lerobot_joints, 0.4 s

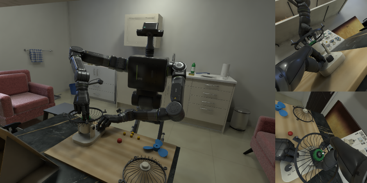R joints 116 57 -129 111 82 -33 22, 483 -221 907, -1 0 -100, 81 59 -1, 53, tips 15 12 124, 24 80 126, 6 81 125, -10 41 66, -21 39 60. L joints 53 7 -106 93 -45 -62 104, 413 -185 794, 60 -44 -67, -54 39 -75, 0, tips 15 -48 120, 25 -52 126, 5 -52 125, -10 -42 58, -21 -41 53. Torso joints 272. Base. Camera 1086 239 1267, -92 -27 -28, -30 95 6
{"right_j1.pos": 116.4, "right_j2.pos": 57.2, "right_j3.pos": -128.6, "right_j4.pos": 110.8, "right_j5.pos": 82.0, "right_j6.pos": -33.1, "right_j7.pos": 21.5, "right_grip.pos": 55, "right_thumb_x.pos": 14.9, "right_thumb_y.pos": 12.4, "right_thumb_z.pos": 124.3, "right_index_x.pos": 23.6, "right_index_y.pos": 80.4, "right_index_z.pos": 125.6, "right_middle_x.pos": 6.4, "right_middle_y.pos": 80.8, "right_middle_z.pos": 125.5, "right_ring_x.pos": -9.5, "right_ring_y.pos": 40.6, "right_ring_z.pos": 66.3, "right_little_x.pos": -20.9, "right_little_y.pos": 38.7, "right_little_z.pos": 59.9, "left_j1.pos": 53.2, "left_j2.pos": 6.8, "left_j3.pos": -106.3, "left_j4.pos": 93.4, "left_j5.pos": -44.9, "left_j6.pos": -62.1, "left_j7.pos": 103.9, "left_grip.pos": 0, "left_thumb_x.pos": 15.1, "left_thumb_y.pos": -47.9, "left_thumb_z.pos": 120.1, "left_index_x.pos": 24.8, "left_index_y.pos": -51.5, "left_index_z.pos": 126.0, "left_middle_x.pos": 5.0, "left_middle_y.pos": -51.8, "left_middle_z.pos": 125.0, "left_ring_x.pos": -10.2, "left_ring_y.pos": -42.0, "left_ring_z.pos": 58.4, "left_little_x.pos": -21.2, "left_little_y.pos": -40.8, "left_little_z.pos": 53.0, "t1.pos": 272.3, "forward.pos": 0.0, "left.pos": 0.0, "turn_left.pos": 0.0}

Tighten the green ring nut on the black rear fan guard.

{"right_j1.pos": 97.9, "right_j2.pos": 58.5, "right_j3.pos": -104.2, "right_j4.pos": 97.9, "right_j5.pos": 112.9, "right_j6.pos": -48.3, "right_j7.pos": -37.8, "right_grip.pos": 56, "right_thumb_x.pos": 14.2, "right_thumb_y.pos": 12.1, "right_thumb_z.pos": 124.3, "right_index_x.pos": 23.5, "right_index_y.pos": 79.8, "right_index_z.pos": 125.6, "right_middle_x.pos": 6.4, "right_middle_y.pos": 80.9, "right_middle_z.pos": 125.5, "right_ring_x.pos": -9.5, "right_ring_y.pos": 40.7, "right_ring_z.pos": 65.8, "right_little_x.pos": -20.6, "right_little_y.pos": 38.6, "right_little_z.pos": 59.9, "left_j1.pos": 53.3, "left_j2.pos": 6.9, "left_j3.pos": -106.2, "left_j4.pos": 93.7, "left_j5.pos": -44.7, "left_j6.pos": -62.2, "left_j7.pos": 103.6, "left_grip.pos": 0, "left_thumb_x.pos": 15.9, "left_thumb_y.pos": -52.2, "left_thumb_z.pos": 119.9, "left_index_x.pos": 22.6, "left_index_y.pos": -44.6, "left_index_z.pos": 123.3, "left_middle_x.pos": 5.4, "left_middle_y.pos": -47.1, "left_middle_z.pos": 123.2, "left_ring_x.pos": -9.9, "left_ring_y.pos": -42.5, "left_ring_z.pos": 58.0, "left_little_x.pos": -21.4, "left_little_y.pos": -40.7, "left_little_z.pos": 52.5, "t1.pos": 270.5, "forward.pos": 0.0, "left.pos": -0.2, "turn_left.pos": 0.0}
